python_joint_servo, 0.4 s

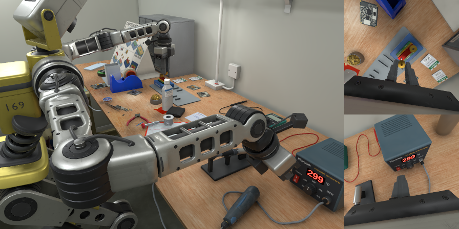R joints 102 97 -101 96 -99 52 12, 455 -562 69, 63 -11 -77, -17 -99 0, 0. L joints 91 33 -76 68 85 -103 154, 555 226 93, 1 0 -100, 87 49 0, 19. Torso joints 227. Base. Camera 9 -834 460, 43 78 -46, 87 -49 -2
right.servo_j([1.788, 1.687, -1.768, 1.684, -1.728, 0.910, 0.214])
right.gripper.move(0.000)
left.servo_j([1.582, 0.576, -1.334, 1.184, 1.484, -1.794, 2.681])
left.gripper.move(0.019)
torso.move(0.227)
base.move(0.000, 0.000, 0.000)

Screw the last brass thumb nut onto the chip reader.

left.servo_j([1.555, 0.581, -1.337, 1.196, 1.473, -1.769, 2.685])
left.gripper.move(0.015)
